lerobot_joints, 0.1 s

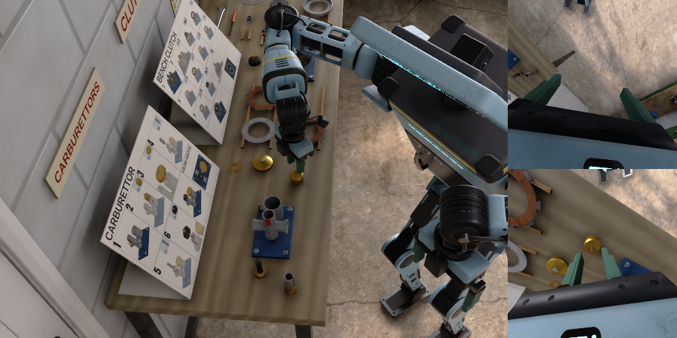R joints 128 70 -104 135 -87 86 -115, 355 -290 75, 0 0 -100, 0 100 0, 34. L joints 0 136 50 103 133 -94 44, 414 271 334, 0 0 -100, 0 100 0, 110. Torso joints 424. Base. Camera 877 548 1286, -27 -57 -77, -83 54 -11
{"right_j1.pos": 128.4, "right_j2.pos": 69.9, "right_j3.pos": -103.7, "right_j4.pos": 135.5, "right_j5.pos": -87.4, "right_j6.pos": 86.1, "right_j7.pos": -115.0, "right_grip.pos": 31, "left_j1.pos": 0.3, "left_j2.pos": 135.5, "left_j3.pos": 50.4, "left_j4.pos": 103.4, "left_j5.pos": 133.3, "left_j6.pos": -94.1, "left_j7.pos": 44.3, "left_grip.pos": 100, "t1.pos": 423.6, "forward.pos": 0.0, "left.pos": 0.0, "turn_left.pos": 0.0}

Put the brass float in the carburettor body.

{"right_j1.pos": 126.0, "right_j2.pos": 69.9, "right_j3.pos": -104.7, "right_j4.pos": 135.4, "right_j5.pos": -90.3, "right_j6.pos": 84.4, "right_j7.pos": -114.8, "right_grip.pos": 31, "left_j1.pos": 0.4, "left_j2.pos": 135.5, "left_j3.pos": 50.5, "left_j4.pos": 103.4, "left_j5.pos": 133.3, "left_j6.pos": -94.1, "left_j7.pos": 44.3, "left_grip.pos": 100, "t1.pos": 423.6, "forward.pos": -0.3, "left.pos": -0.1, "turn_left.pos": 0.0}
